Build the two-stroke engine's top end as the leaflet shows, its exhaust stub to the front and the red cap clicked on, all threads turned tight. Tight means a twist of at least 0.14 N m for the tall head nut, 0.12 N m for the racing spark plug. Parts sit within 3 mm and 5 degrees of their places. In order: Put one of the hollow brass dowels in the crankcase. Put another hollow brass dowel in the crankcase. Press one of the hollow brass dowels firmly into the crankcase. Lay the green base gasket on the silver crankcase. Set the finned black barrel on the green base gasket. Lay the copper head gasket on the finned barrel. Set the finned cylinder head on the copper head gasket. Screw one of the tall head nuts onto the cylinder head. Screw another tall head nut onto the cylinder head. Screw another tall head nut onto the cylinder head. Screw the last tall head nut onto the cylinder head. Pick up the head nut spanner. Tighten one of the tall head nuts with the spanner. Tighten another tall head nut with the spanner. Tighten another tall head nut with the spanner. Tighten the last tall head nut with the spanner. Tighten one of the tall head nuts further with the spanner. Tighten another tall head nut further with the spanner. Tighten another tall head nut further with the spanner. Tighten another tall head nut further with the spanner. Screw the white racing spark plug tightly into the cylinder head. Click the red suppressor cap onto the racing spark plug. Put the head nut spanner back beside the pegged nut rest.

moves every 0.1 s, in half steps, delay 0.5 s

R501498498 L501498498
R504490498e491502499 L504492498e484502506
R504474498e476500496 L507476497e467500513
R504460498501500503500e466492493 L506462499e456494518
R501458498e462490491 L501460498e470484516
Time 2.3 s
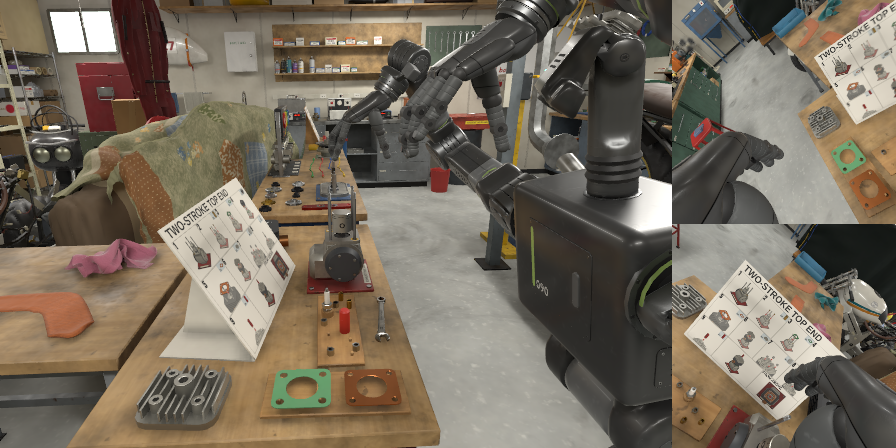C520 R513538473500600500400500492096t515488623i521606624m504606625r487607622l472604602e574542520 L538519372500600500600500508096t515512623i521394624m504394625r487393622l472396602e561495299

R499470497500500500500e462498488 L497470498e483484508
R497488498e462510488 L495488497
Re474514492 Le496500502
R498502499501500498500
R499496497
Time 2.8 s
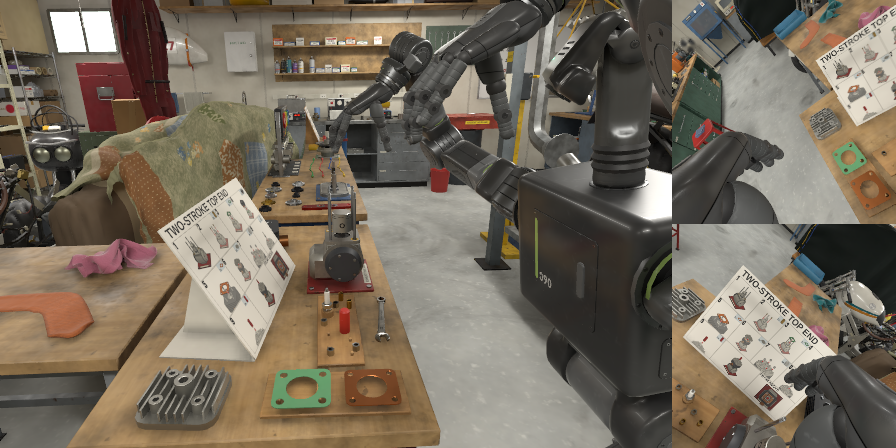C520 R514533474499600500400499493096t515488623i521606624m504606625r487607622l472604602e571541520 L539514372500600500600500508096t515512623i521394624m504394625r487393622l472396602e557495301

hold
hold
B500497499
B501490498
B502480497
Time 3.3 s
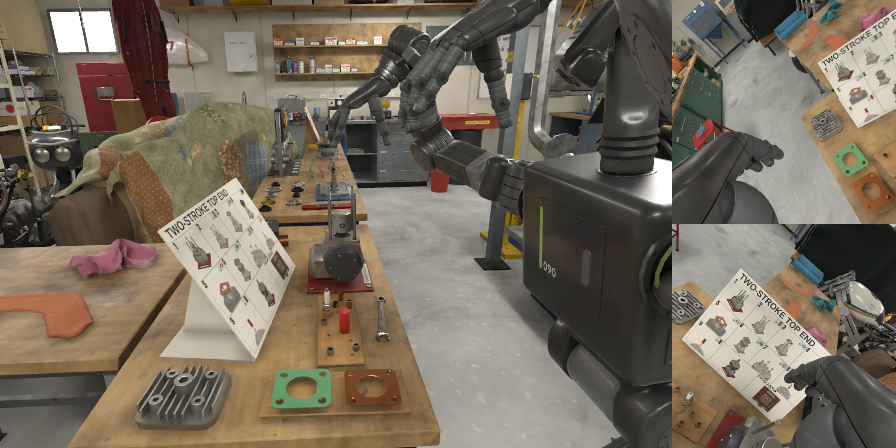C520 R513531474500600500400500493096t515488623i521606624m504606625r487607622l472604602e564542518 L538511372500600500600500508096t515512623i521394624m504394625r487393622l472396602e554493302

B503470495
B504461493
B505453491
B505447490
B505443489
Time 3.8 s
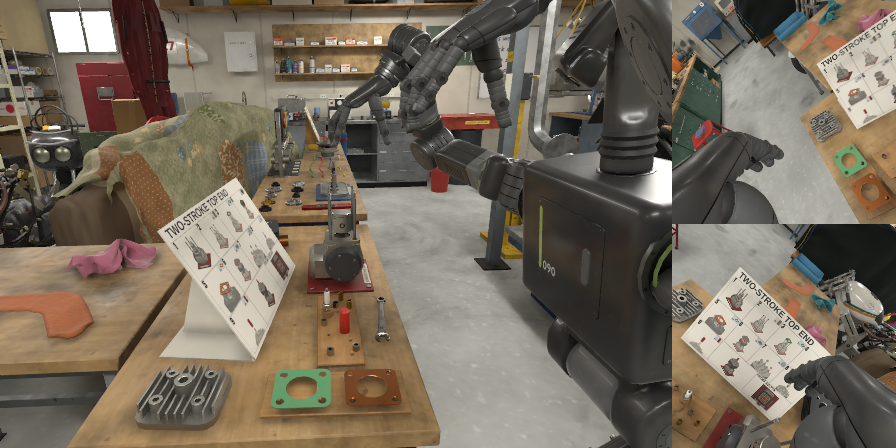C520 R513530475500600500400500493096t515488623i521606624m504606625r487607622l472604602e564542519 L538511374500600500600500507096t515512623i521394624m504394625r487393622l472396602e554493303

B506439489
B506438489
B506438489
B505439489
B505441489
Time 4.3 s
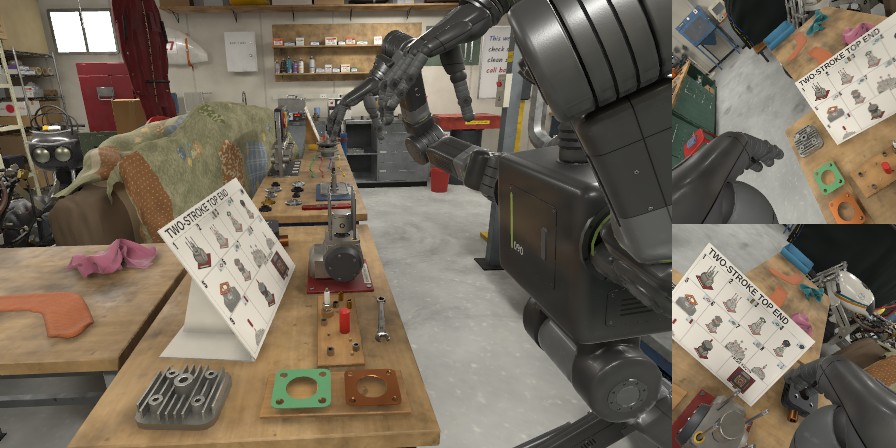C520 R512531501500600500400500496096t515488623i521606624m504606625r487607622l472604602e564542541 L533511399500600500600500505096t515512623i521394624m504394625r487393622l472396602e548493325

B505446490
B505452491
B504459492
B503468494
B503477496
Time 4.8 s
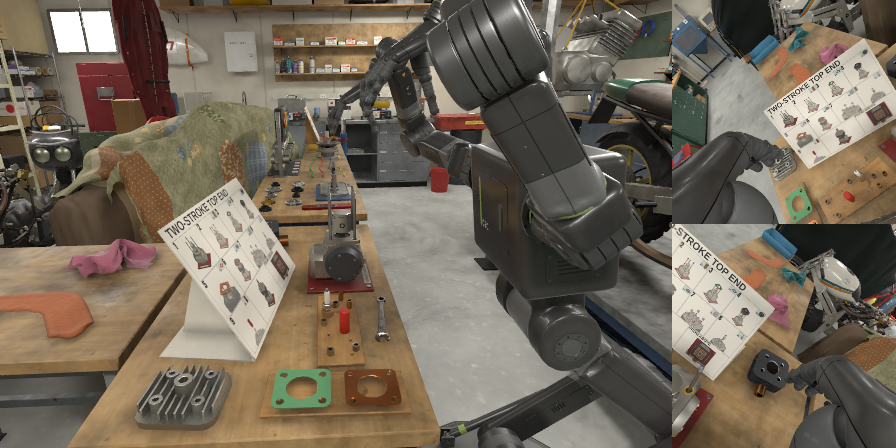C520 R511531537500600500400500500096t515488623i521606624m504606625r487607622l472604602e565542574 L528511434500600500600500501096t515512623i521394624m504394625r487393622l472396602e541493359

B502486498
hold
hold
hold
hold
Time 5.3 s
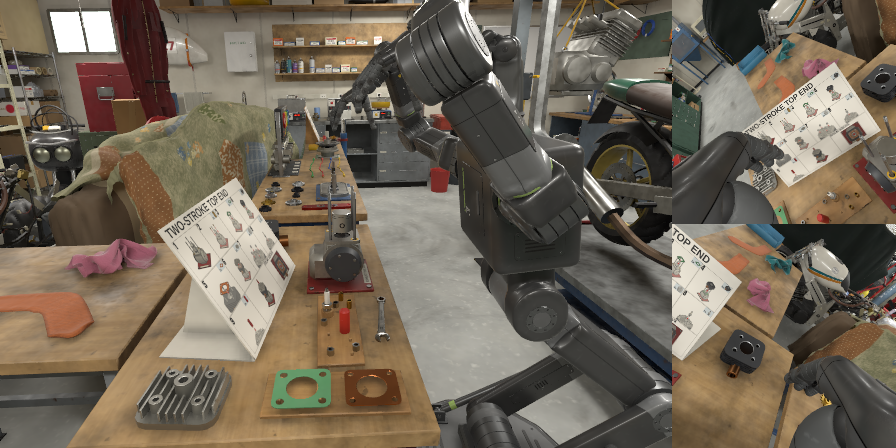C520 R512531561500600500400500503096t515488623i521606624m504606625r487607622l472604602e566542598 L526511458500600500600500498096t515512623i521394624m504394625r487393622l472396602e536493384

hold
hold
hold
hold
L501498496
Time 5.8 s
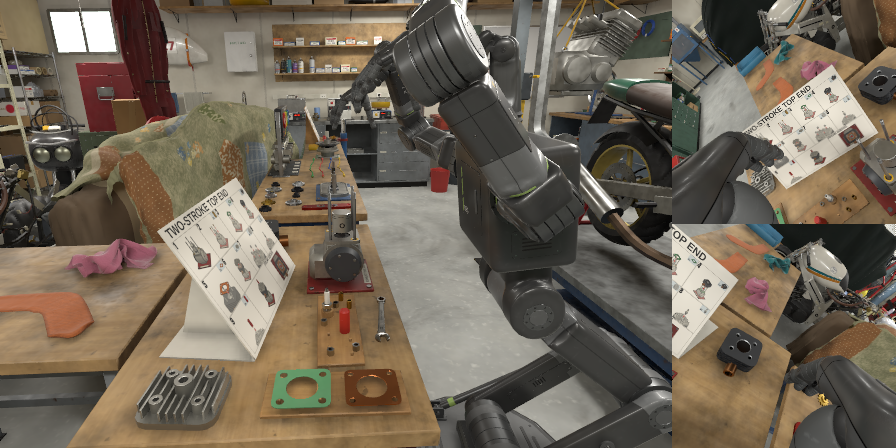C520 R512530562500600500400500503096t515488623i521606624m504606625r487607622l472604602e566542602 L526511459500600500600500498096t515512623i521394624m504394625r487393622l472396602e535493388

R501498498 Li499500500m500504500
Li498500500m500524497r500516501l500505502
Li496500500m501550480r500543492l502529507
Li495500500m502554456r502561465l506557491
Lm502532458r503546448l507557463
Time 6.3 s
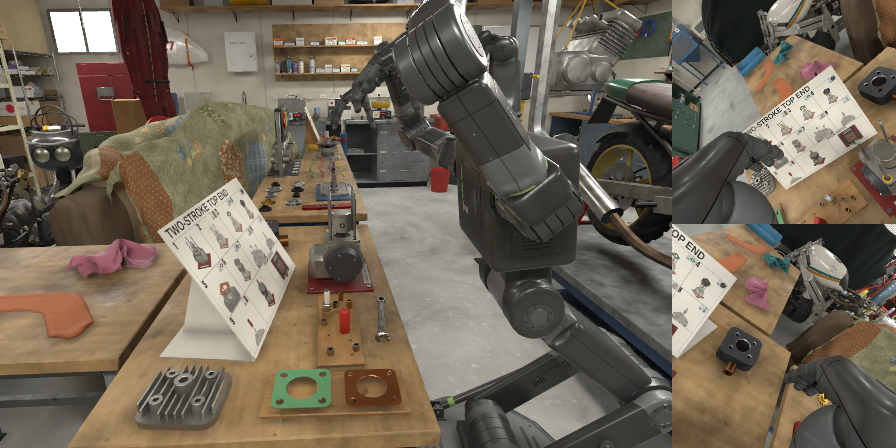C520 R512531563500600500400500503096t515488623i521606624m504606625r487607622l472604602e567542602 L526511460500600500600500497096t515512623i521394624m504394625r487393622l472396602e535493388

Lm501511475l504530455
Ll500506469
Lm500501495l500500490
L501500498t500499501i500502501r500499496l501500496
L496512495503512499500t500493501i500507501e503508478
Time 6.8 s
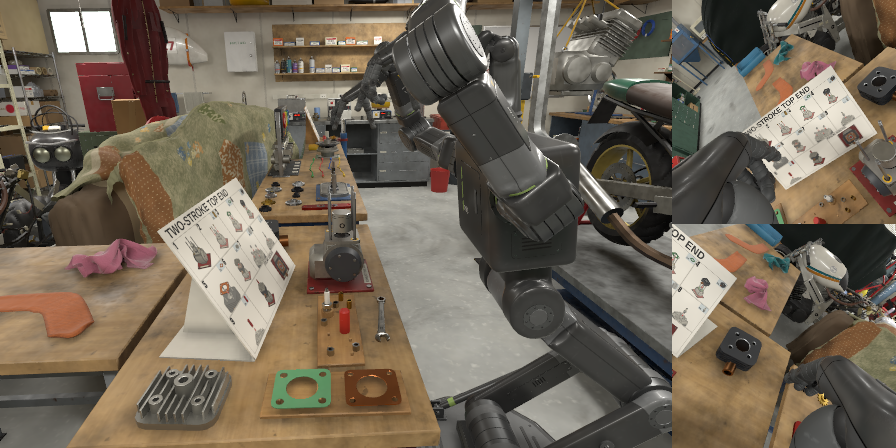C520 R512531564500600500400500503096t515488623i521606624m504606625r487607622l472604602e567542602 L526511460500600500600500497074t515512623i516395624m505452592r489451599l476444602e535493388

L487526491507528500500t500488502i500512501e508518450
L475544483511548498500t500486501i500512500l500500499e500544418
L468558480515562496500i500511500e481578407
L461568478517572492500i500511500
L459572482517576492500t500496499i500511500
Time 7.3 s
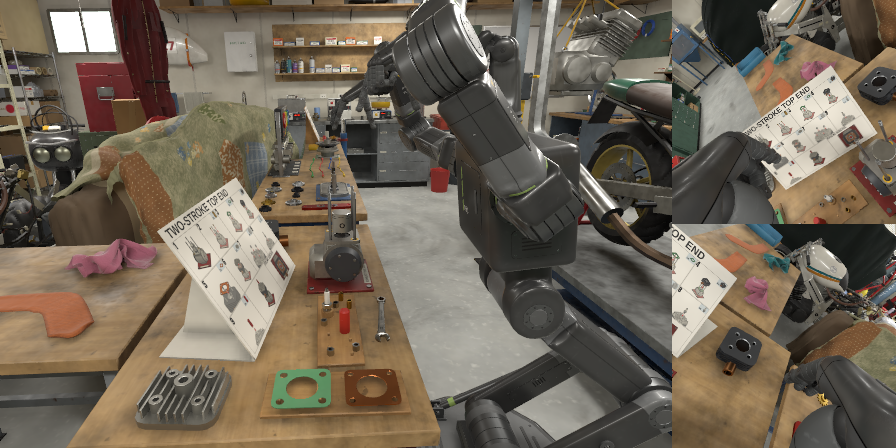C520 R512531564500600500400500503096t515488623i521606624m504606625r487607622l472604602e567542602 L526511460500600500600500497070t515512623i515398625m506456575r490460568l479461561e535493388

L456572482517578490500t500491500i500511500e457638442
L458572483515578489500t500489500i500512500e463634458
L458574483515578486500t500490500i500511500
L458578483512576486500t500490500i500506500
L460592485510574485500t500490500i500503500
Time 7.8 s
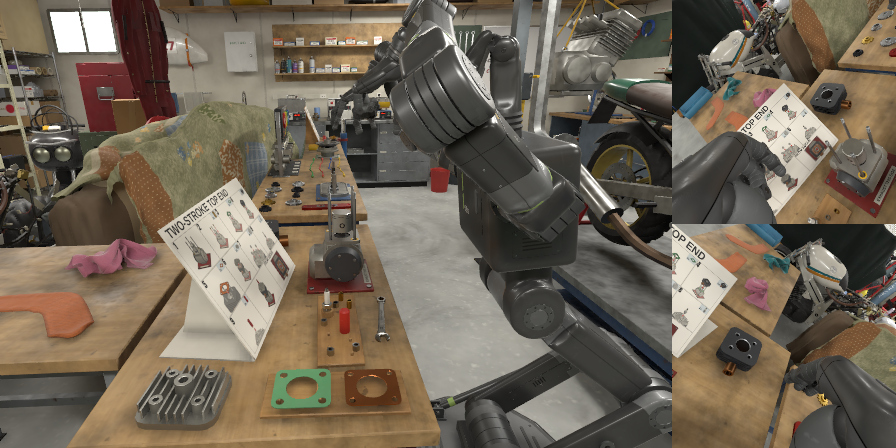C520 R512531563500600500400500503096t515488623i521606624m504606625r487607622l472604602e567542602 L519524457506599509589499454044t515496625i515418626m506456574r490460566l479461560e533506372

L463608487506570485500t500490500
L471624490503556488500t500491498i501512497m500500499r500500499l500500499
L478630493503540492500t500499500i500501500m500499500l501500500e495580507
L492634494501524496500t500499500i499498500m500500501l501500500e507572493
L498634496m500500501l500500501e516568487
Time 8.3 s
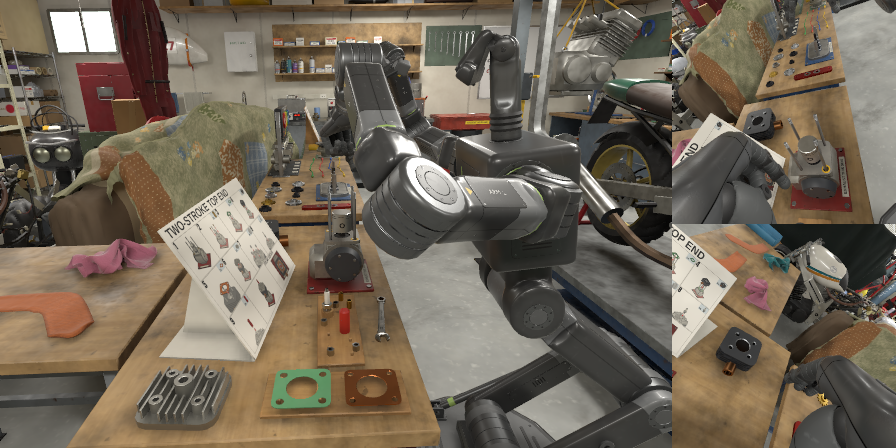C520 R512531564500600500400500503096t515488623i521606624m504606625r487607622l472604602e567542602 L510542454523597511544500410022t515481625i516432626m506457574r490460566l479461560e524536363

L502636497500504500500e522568486
L501634498e526564486
L501632498e525560488
L501628498
L501606498
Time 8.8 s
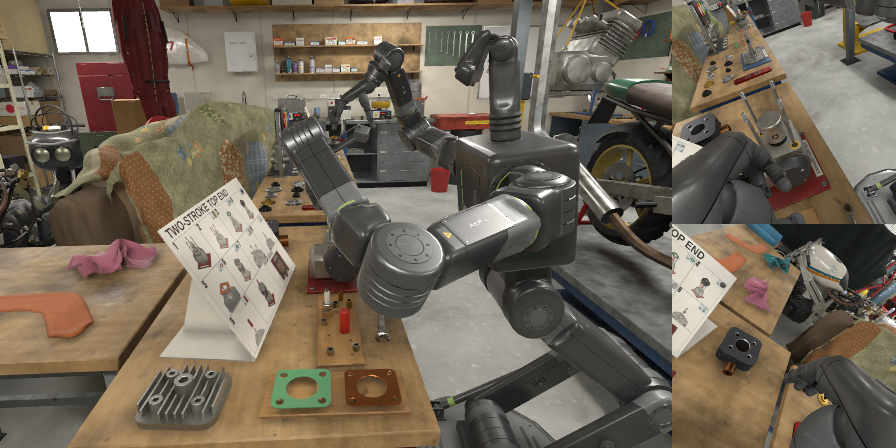C520 R512531564500600500400500503096t515488623i521606624m504606625r487607622l472604602e567542602 L504572452534594503509500400013t515473624i515435625m506456575r490460566l479461559e521557365

L501580498
L501546498
L502520497
hold
hold
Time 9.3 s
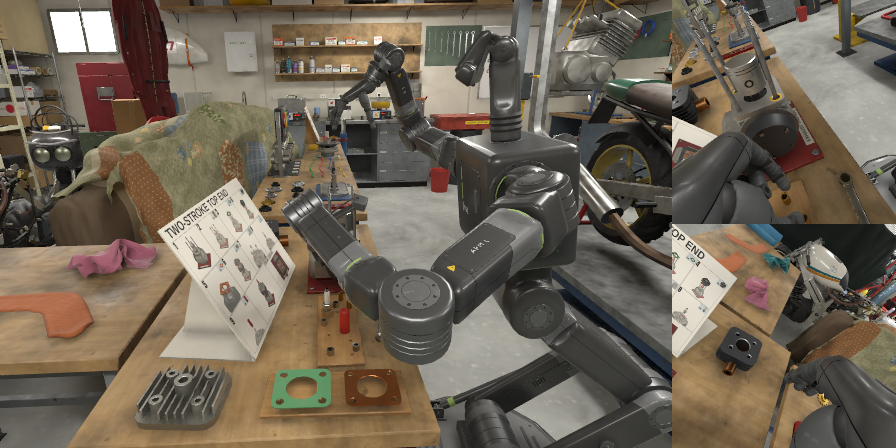C520 R512531564500600500400500503096t515488623i521606624m504606625r487607622l472604602e567542602 L504604452535594503508500400013t515473624i515434625m506456575r490460566l479461560e527573362

hold
hold
hold
L503496499
L504494498
hold
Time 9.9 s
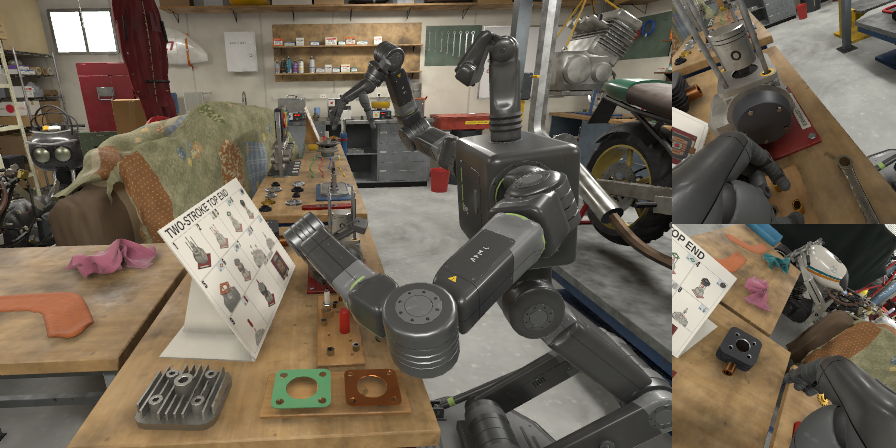C520 R512531564500600500400500503096t515488623i521606624m504606625r487607622l472604602e567542602 L504612452534594503508500400013t515473624i515434625m506456575r490460566l479461560e529578362

hold
L501498498
hold
L503504499
L506518502
L508530503499500502500
L506532502
L503524499
hold
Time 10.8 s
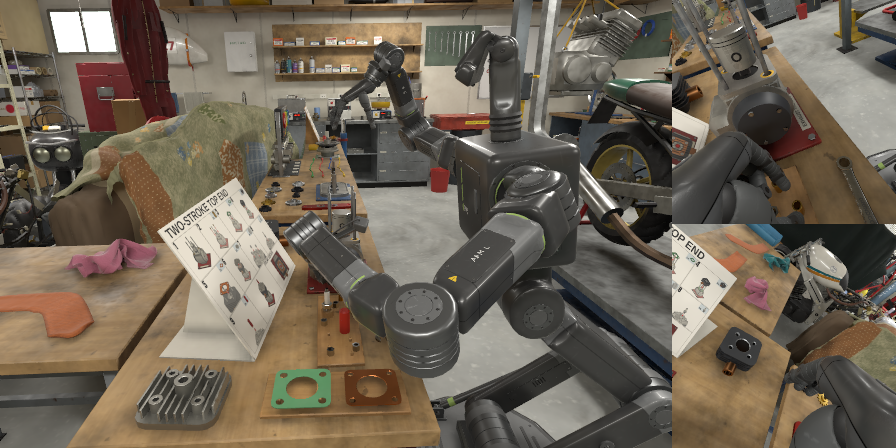C520 R512531564500600500400500503096t515488623i521606624m504606625r487607622l472604602e567542602 L504612452534594503508500400013t515473624i515434625m506456575r490460566l479461560e529578362

hold
hold
Lt500498500i500501500
Lt500494500i501504500
Li500504500
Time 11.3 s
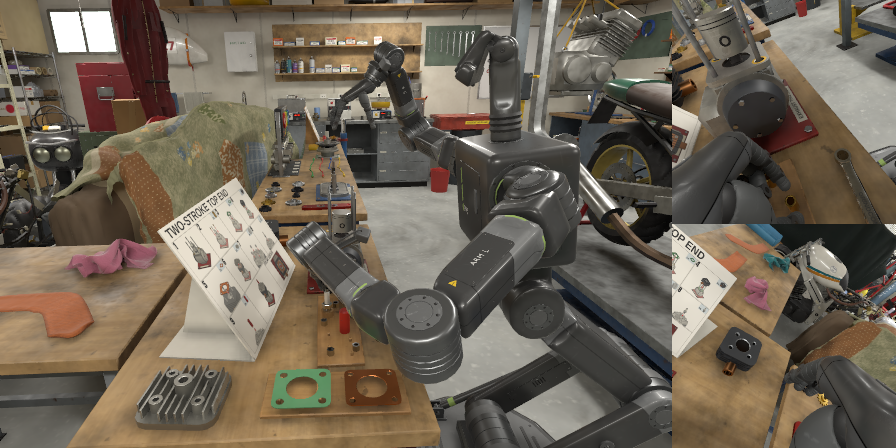C520 R512531564500600500400500503096t515488623i521606624m504606625r487607622l472604602e567542602 L505618453534594503508500400013t515473624i515434625m506456575r490460566l479461560e530580362

Lt500495500i500504500
Lt500496500i500504500
Lt500496500i501504500
Lt500496500i501505500
Lt500498499i500502499m500500499l500500499
Lt500494498i500506498m500500497r500500499l500500498
Lt501493497r500500497l501500497
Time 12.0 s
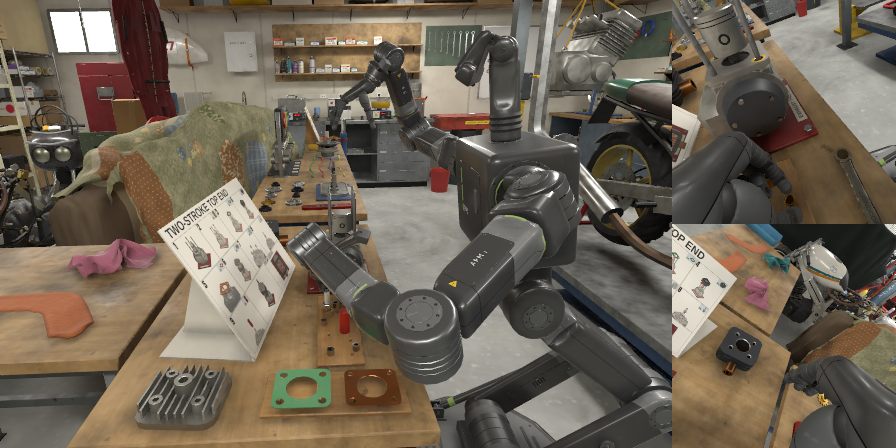C520 R512531564500600500400500503096t515488623i521606624m504606625r487607622l472604602e567542602 L505618453534594503508500400005t515467624i515438625m506456575r490460566l479461560e530580362

Lt500492498i501507498m500500497
Lm500500497r500500497l501499497
Lm500500497r500500497
Lm500500497r500500497l500500498
Lt501493498m500500497r500500497l500500498
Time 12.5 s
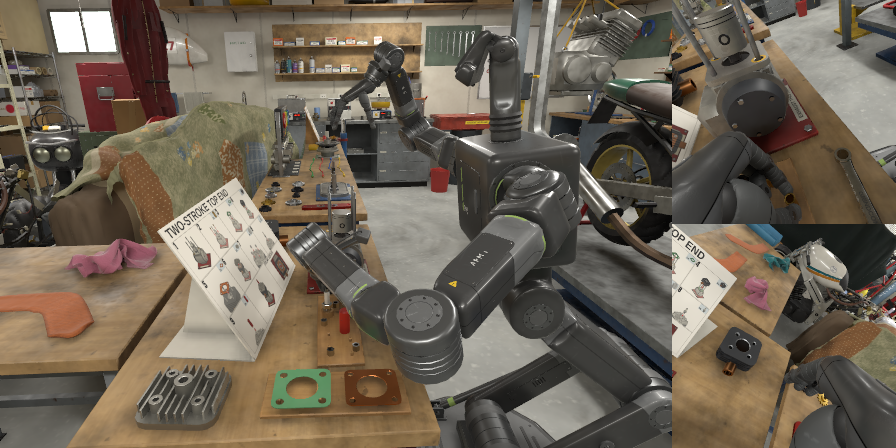C520 R512531564500600500400500503096t515488623i521606624m504606625r487607622l472604602e567542602 L505618453534594503508500400001t515465624i516441625m506456574r490460565l478461559e530580362

hold
L501496498m500500497r500499498l500499498
L501486498
L501476498
L503466499m500500499r499499499l500499499
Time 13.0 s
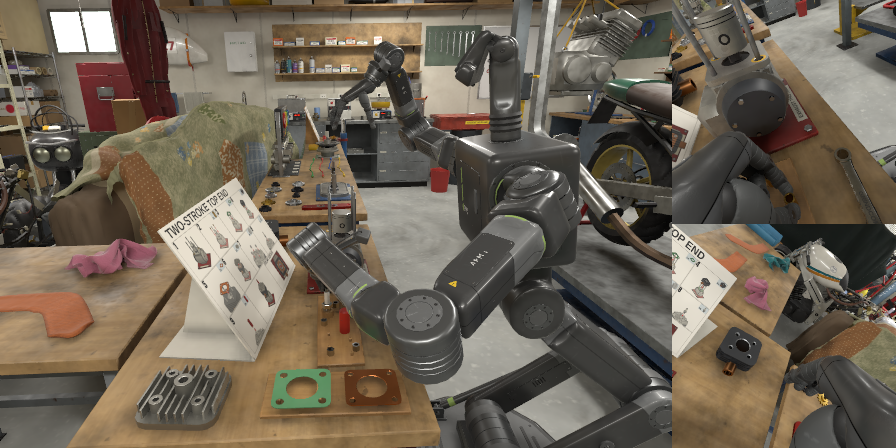C520 R512531564500600500400500503096t515488623i521606624m504606625r487607622l472604602e567542602 L505618453534594503508500400000t515464624i516441625m506456569r490460561l479460555e530580362

L503454499500498500500
L504430505500492500500e489466495
L503406517500476500500e488454492
L507390539500448500500
L510384556500424500500
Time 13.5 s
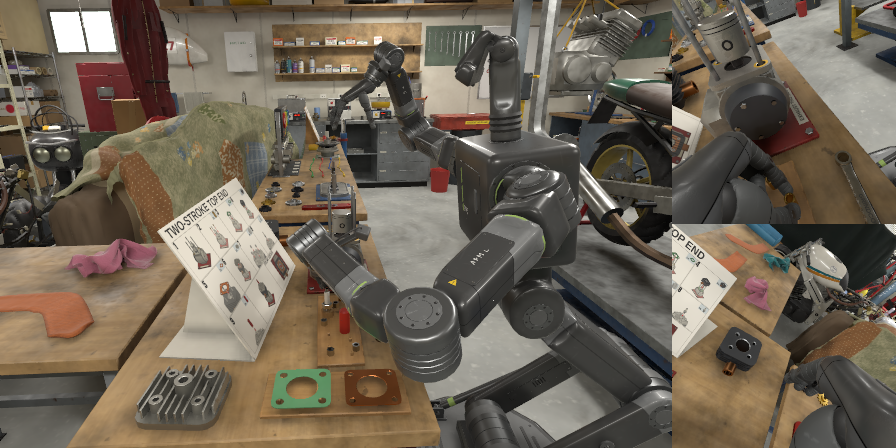C520 R512531564500600500400500503096t515488623i521606624m504606625r487607622l472604602e567542602 L505616453534594503508500400000t515464624i516441625m506456565r491459558l479459552e530580362

L514382565502412501500
L514382568503410499500
L514384568503410499500
L514386568501410498500
L514384568501408498500
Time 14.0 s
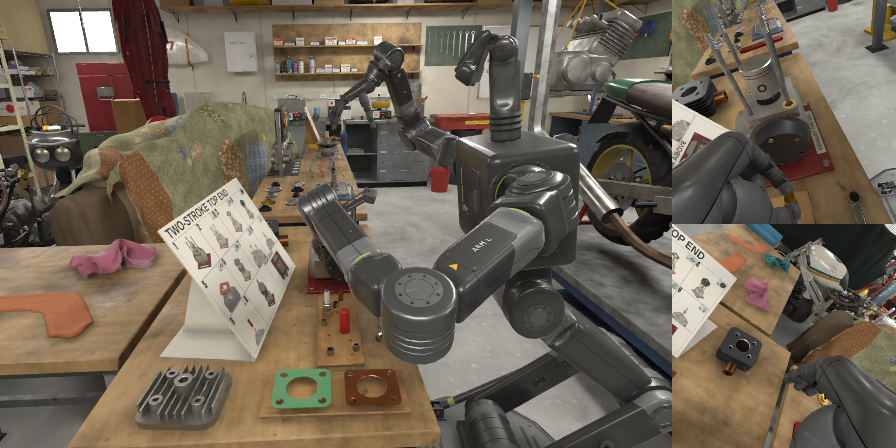C520 R512531564500600500400500503096t515488623i521606624m504606625r487607622l472604602e567542602 L506597458532594509530499405000t515464624i516441625m506456565r490458557l478459552e527572361

L516386569503406499500
L516394569502408501500
Re499500502 L516420565500418500500e495360638
L512474540500446500500e511400583
L505518513e508458530
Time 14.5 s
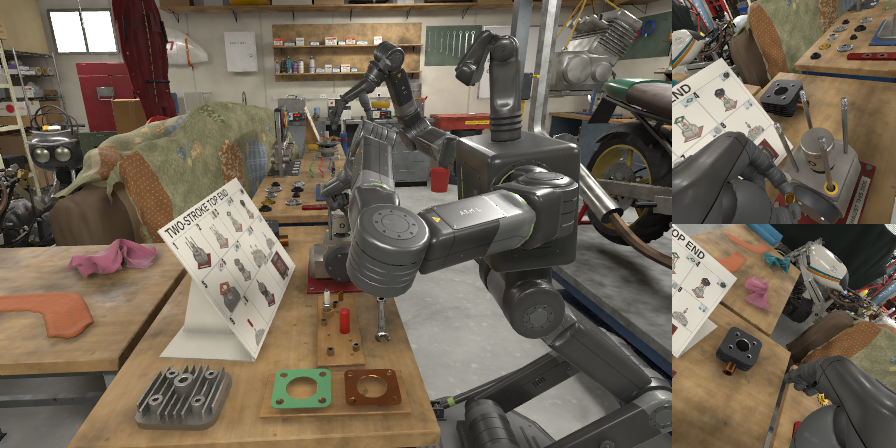C520 R512531564500600500400500503096t515488623i521606624m504606625r487607622l472604602e567542602 L508569475517594529586500449000t515464624i516441625m506456565r490458557l478459552e518553370

L501532496
hold
Lt502493498r500499500
hold
hold
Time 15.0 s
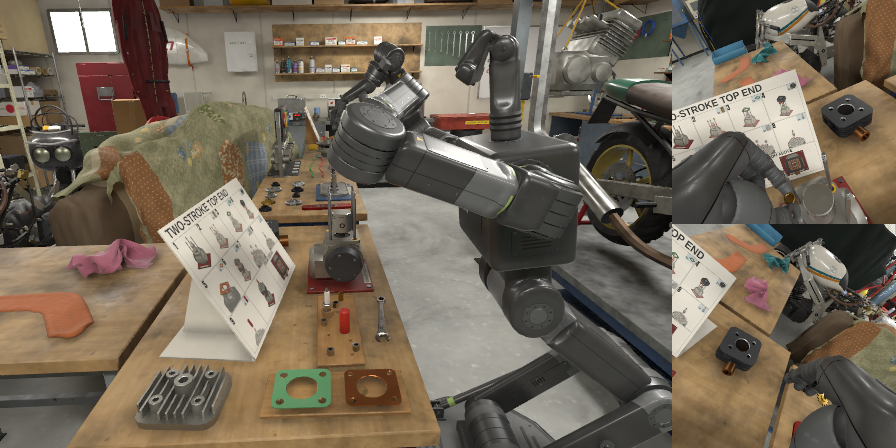C520 R512531564500600500400500503096t515488623i521606624m504606625r487607622l472604602e567542602 L510553489497594533600501507000t515464624i516441625m506456565r490458557l478459552e512522400

hold
L503508495503498502500
L506516495507498505500
L506520495
L505514496
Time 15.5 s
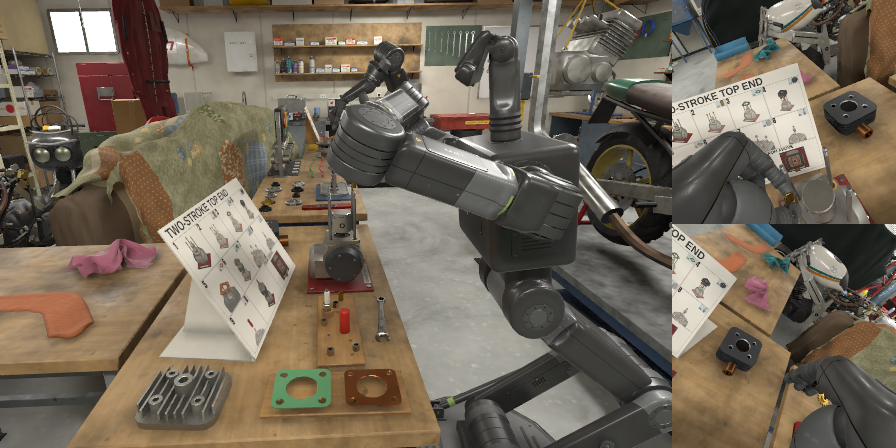C520 R512531564500600500400500503096t515488623i521606624m504606625r487607622l472604602e566542602 L510556489497594534600501508000t516464624i516441625m506456565r490458557l478459552e512523400

L502512497
L503512499
hold
hold
L502498497
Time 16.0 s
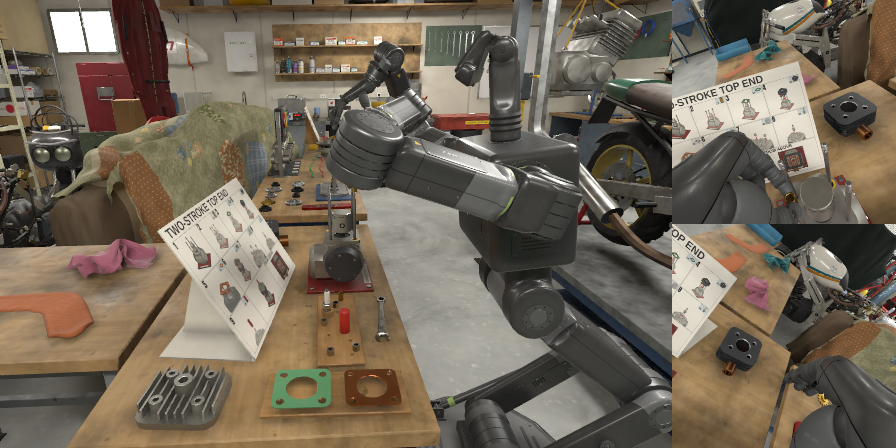C520 R512531564500600500400500503096t515488623i521606624m504606625r487607622l472604602e566542602 L510559488495593536600502509000t516464624i516441625m506456565r490458557l478459552e511524399

hold
hold
hold
L501520498
L501544498
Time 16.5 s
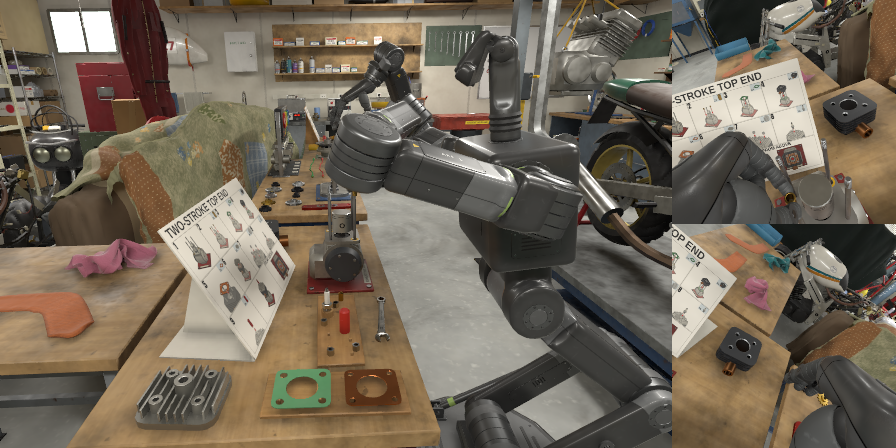C520 R512531564500600500400500503096t515488623i521606624m504606625r487607622l472604602e566542602 L511561488495593536600502509000t516464624i516441625m506456565r490458557l478459552e511526399

L501566498
L501568498
L501570498e491534503
L504570498
L504570498
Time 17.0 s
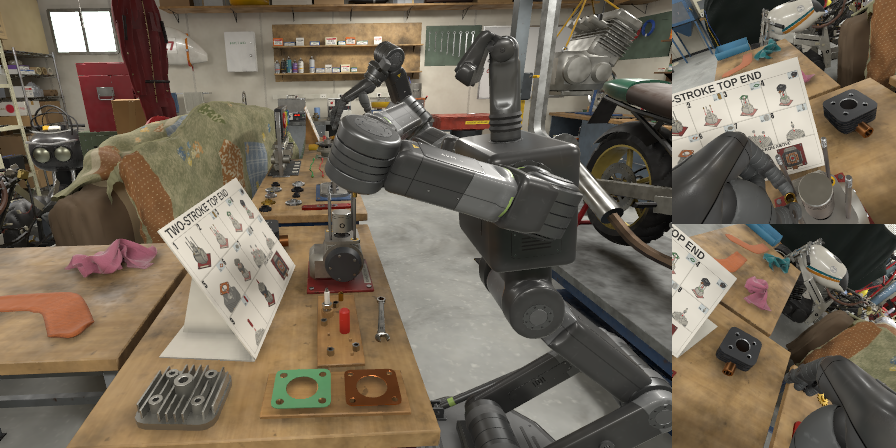C520 R512531564500600500400500503096t515488623i521606624m504606625r487607622l472604602e566542602 L511563488495593536600502509000t516464624i516441625m506456565r490458557l478459552e511526399

L504568498
L501554498
L501538498
L503520499
hold
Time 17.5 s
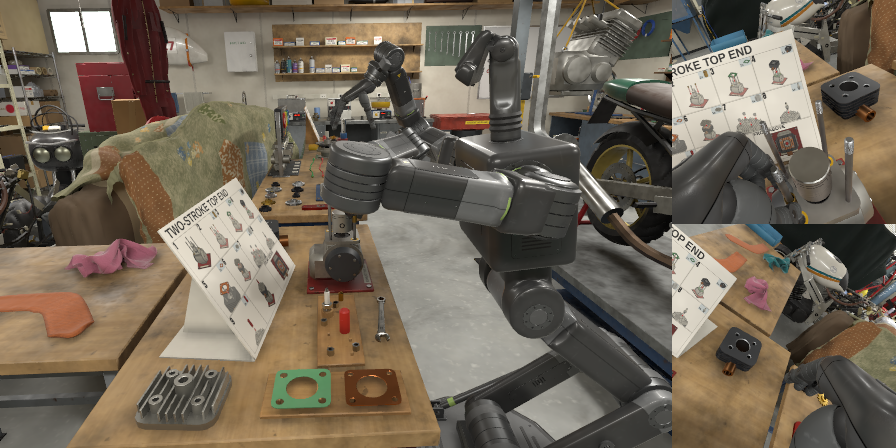C520 R512531564500600500400500503096t515488623i521606624m504606625r487607622l472604602e566542602 L511580488495593537600502508000t516464624i516441625m506456565r490458557l478459552e508535400

Lt500494498
hold
hold
Lt500497499i501504499
Lt501500500i500501500
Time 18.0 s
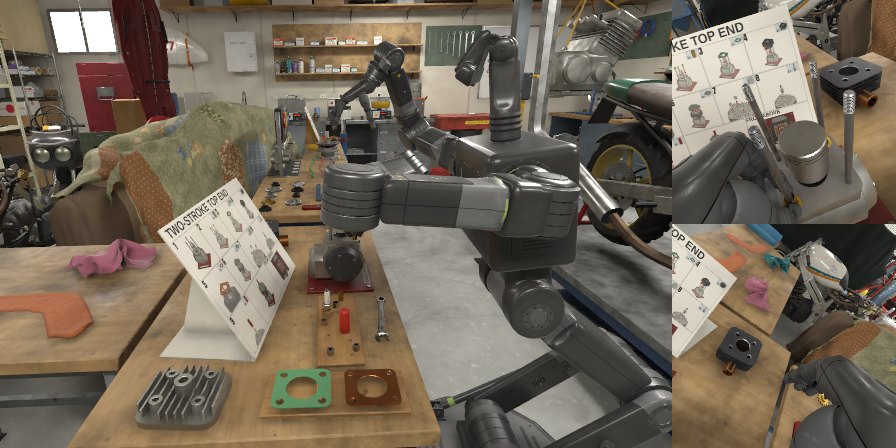C520 R512531564500600500400500503096t515488623i521606624m504606625r487607622l472604602e566542602 L511590488495593537600502509000t516464624i516441625m506456565r490458557l478459552e507542401

Lt500501500i500499500
Lt500502500i499498500
Lt500502500i500498500
Lt500502500
hold
Lt500501500m500500502r500501502l500501502
Lt500501500m500499504r500502504l501502503
Lm500500504r500503504l501503503
L499496497t499501500m500500504r500502504l501502503
L499492497l500500502
L499490497t499495500i500507500m500501505r500499504l500499504
L501488496t500495500
Lt500495500i501508499
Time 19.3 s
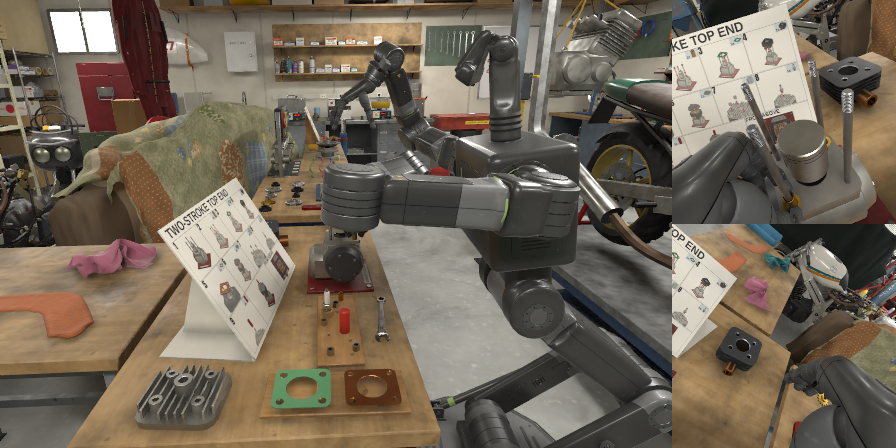C520 R512531564500600500400500503096t515488623i521606624m504606625r487607622l472604602e566542602 L511590488495593536600502508006t516467624i516438626m507456567r490459559l478460554e507543401

L501494498t500497499
Lt501490496i502513495m500500498r500500498l500500499
Lt502483493i503519492m500500497r500500497l501500497
Lt503481493i504520492m500500497r500500497
Lt502481493m500500497r500500497l501499497
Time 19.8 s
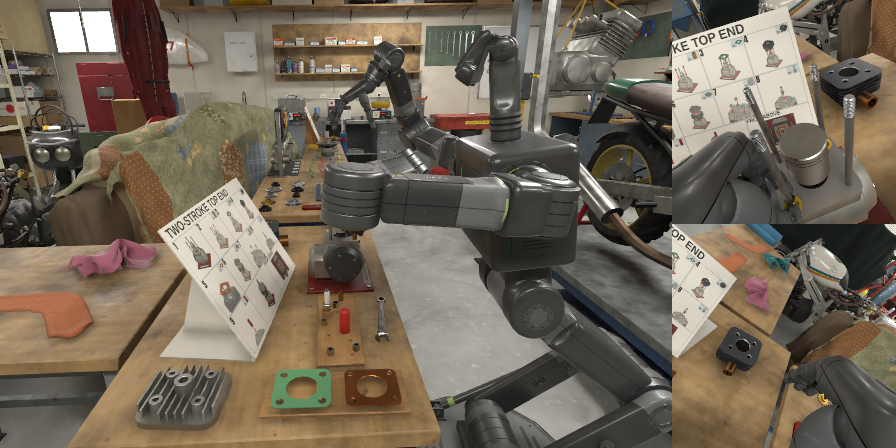C520 R512531564500600500400500503096t515488623i521606624m504606625r487607622l472604602e566542602 L510589488495593536600502508002t515465625i516441627m507457574r490460565l479461559e507542400

Lt501484494i501516493m500500497r500500497
Lt501487496i496512494m500500497r500500497l500500498
L498504492t503487495i499514493m500500497r500500497l500500498
L503512485m500500497l500500498
L502516487t500488495m500500497r500499497l500499498
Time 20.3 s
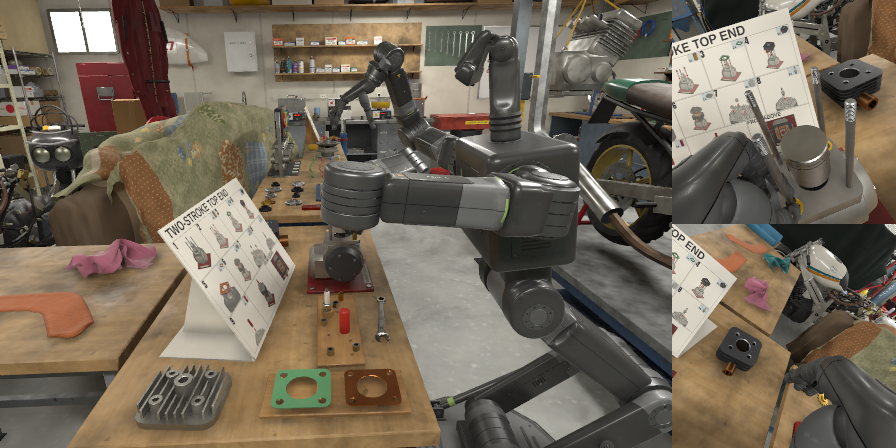C520 R512531564500600500400500503096t515488623i521606624m504606625r487607622l472604602e566542602 L510588488495593537600502509000t515463623i518446625m507457571r490460563l479461557e507542400

L501522488m500500497l500499498e499506502
L500526490m500499498
L498528489498498499500t497490496m500499498r500499499l500499499
L499522487i498510495m500499499
Lr499498499
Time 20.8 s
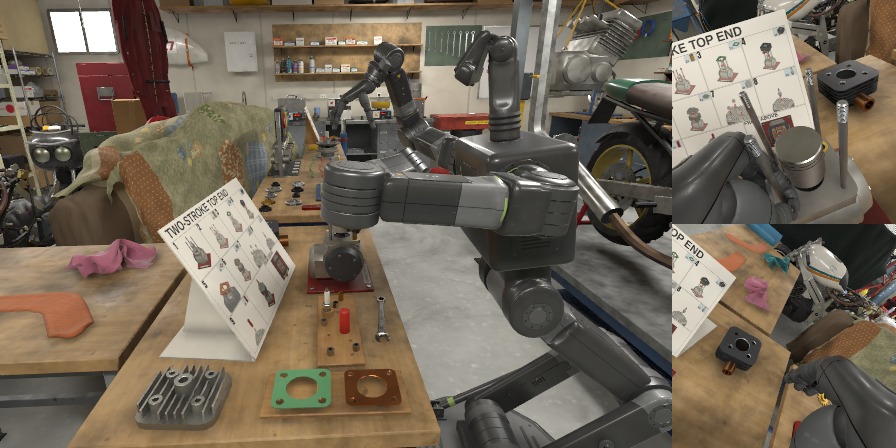C520 R512531564500600500400500503096t515488623i521606624m504606625r487607622l472604602e566542602 L510589490495593537600502508000t518459623i521452623m507457567r490460559l479460553e507542401

L499514487
hold
hold
L499506487t496490496
L499498487t496496498i497507496m500500502r500501502l500501501
